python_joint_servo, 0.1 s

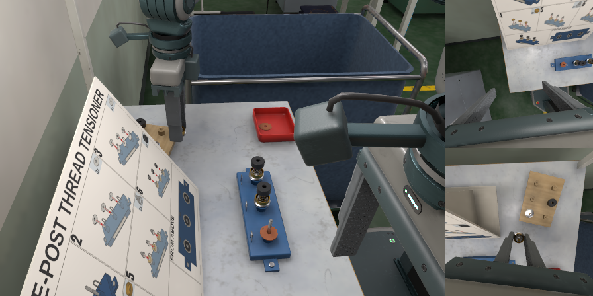R joints 98 17 -99 81 -81 85 -106, 672 -50 99, -1 0 -100, -20 -98 0, 29. L joints -26 127 30 111 120 -77 36, 505 403 245, 0 0 -100, 0 -100 0, 128. Torso joints 669. Base. Camera 656 531 555, -10 -75 -66, -99 10 2
right.servo_j([1.707, 0.300, -1.725, 1.407, -1.418, 1.480, -1.851])
right.gripper.move(0.029)
left.servo_j([-0.456, 2.211, 0.522, 1.945, 2.097, -1.350, 0.625])
left.gripper.move(0.128)
torso.move(0.669)
base.move(0.000, 0.000, 0.000)

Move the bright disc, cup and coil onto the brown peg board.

right.servo_j([1.666, 0.296, -1.737, 1.244, -1.442, 1.469, -1.963])
right.gripper.move(0.000)
